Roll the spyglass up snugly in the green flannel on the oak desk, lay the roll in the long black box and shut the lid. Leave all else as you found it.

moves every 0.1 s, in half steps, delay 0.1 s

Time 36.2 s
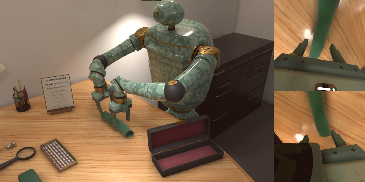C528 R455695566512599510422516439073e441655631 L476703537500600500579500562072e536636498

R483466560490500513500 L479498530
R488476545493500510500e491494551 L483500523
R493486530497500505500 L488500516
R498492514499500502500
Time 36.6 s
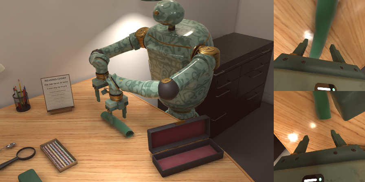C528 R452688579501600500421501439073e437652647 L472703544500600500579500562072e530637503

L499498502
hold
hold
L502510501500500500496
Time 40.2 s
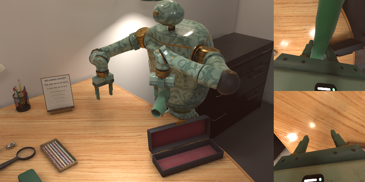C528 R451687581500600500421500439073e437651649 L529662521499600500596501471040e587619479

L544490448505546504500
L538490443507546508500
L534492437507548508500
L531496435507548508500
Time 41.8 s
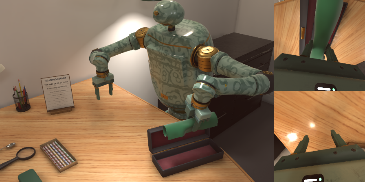C528 R451687581500600500421500439073e437651649 L553666476489595528535530411041e625625490

hold
L499516502498500499500
L496536503496500498500
L496560505495500497500
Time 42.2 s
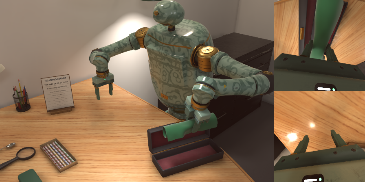C528 R451687581500600500421500439073e437651649 L553669477490596527535529411041e625625490

L496580505492500498500
L496590503492500498500
L498590504492500498500
L498586504490500498500
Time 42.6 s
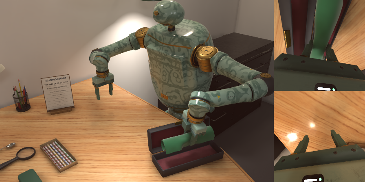C528 R451687581500600500421500439073e437651649 L552687477492597522536523410040e624627490

L499578502490500498500
L502560501492500498500
L503546499494500499500
L500534500495500497500
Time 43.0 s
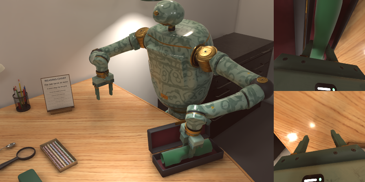C528 R451687581500600500421500439073e437651649 L552703477494599516536517408040e623631489

L500526500495500497500
L501514498
L502504501
hold
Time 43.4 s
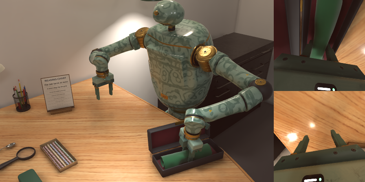C528 R451687581500600500421500439073e437651649 L552708477495599513536514408040e621632488

hold
L502504501500500500510
L501502503500500500509
L500492500
L501476498
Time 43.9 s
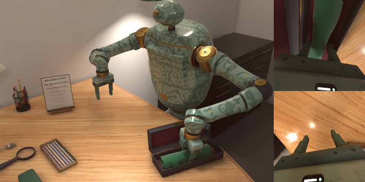C528 R451687581500600500421500439073e437651649 L552708477495599513536514408049e622632488

L504458497
L505442494500500500493
L504426491
L504416491501500498488
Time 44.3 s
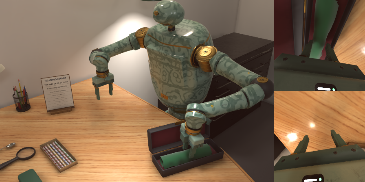C528 R451687581500600500421500439073e437651649 L552700476495599513536514408042e623630489

L505406494
L502402501498500499489
L492414521491500496500
L487430538484500492496
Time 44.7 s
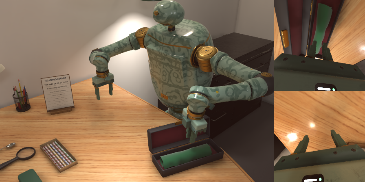C528 R451687581500600500421500439073e437651649 L553680475495599512536513408019e625626490

L487452538484500492500
L489470528487500494500
L494486517e490494493
L499496506
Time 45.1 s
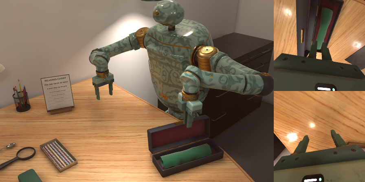C528 R451687581500600500421500439073e437651649 L550668482499600500536500407015e621626488

hold
hold
L494498517500500500495
L487498538500500500485
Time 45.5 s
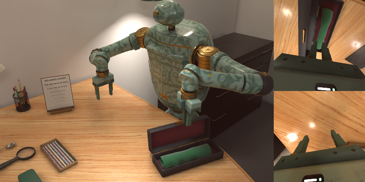C528 R451687581500600500421500439073e437651649 L550668483500600500536500407015e621625488

L478496560
L470496577
L469500585
L470510583
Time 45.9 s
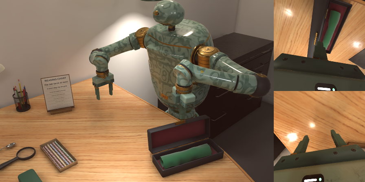C528 R451687581500600500421500439073e437651649 L545667495500600500536500407000e615626485

L479534559
L487556532
L498562508
L504554491
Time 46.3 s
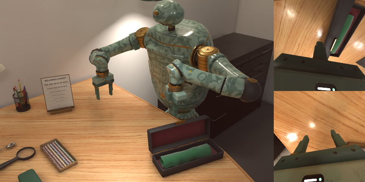C528 R451687581500600500421500439073e437651649 L540674508500600499536499407000e607629482

L511530472
L518506458
L522492449
L523488442
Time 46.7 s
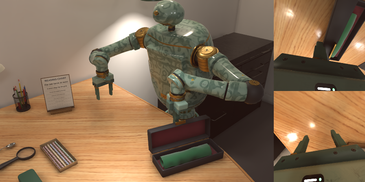C528 R451687581500600500421500439073e437651649 L542682503500600500536500407000e612631484

L525492439
L525500439
L523508442
L521514450
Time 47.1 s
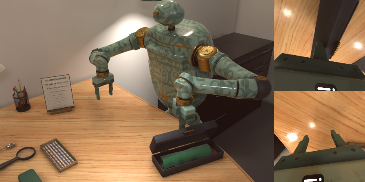C528 R451687581500600500421500439073e437651649 L547680489500600500536500407000e620629487

L518520458
L514520465
L511520472
L508520477
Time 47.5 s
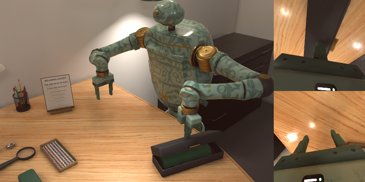C528 R451687581500600500421500439073e437651649 L551684480500600500536500407000e623628489

L508520484
L507516486
L505514489
L504514491
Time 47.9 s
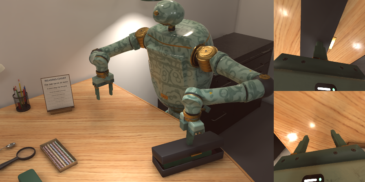C528 R451687581500600500421500439073e437651649 L553689475500600500536500407000e624628489

L503514493
L503512495
L502506496
hold
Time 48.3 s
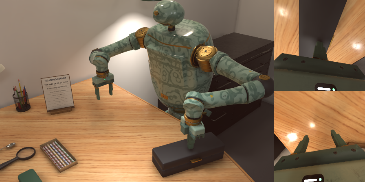C528 R451687581500600500421500439073e437651649 L554692473500600500536500407000e624629489

hold
L502482501
L502464501
L504446502
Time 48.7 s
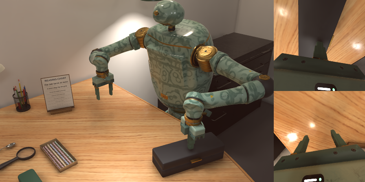C528 R451687581500600500421500439073e437651649 L554691473500600500536500407000e624628489

L505430504500500500522
L513422510
L521420517500500500540
L527426522501500498527
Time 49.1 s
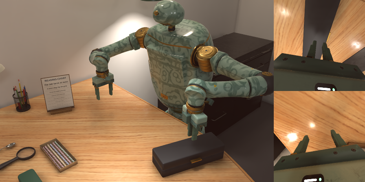C528 R451687581500600500421500439073e437651649 L555676474499600500536500407022e626625490

L531432523501500498514
L524448520
L516466514
L508482506
